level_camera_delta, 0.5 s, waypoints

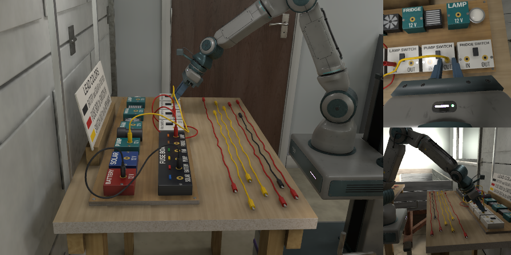R -46 419 1408, -57 82 -4, -8 -1 100, 22. Base. Camera 1266, 1 36 93, 100 -3 0

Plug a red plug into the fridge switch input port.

R521468504503497497499 B500500500
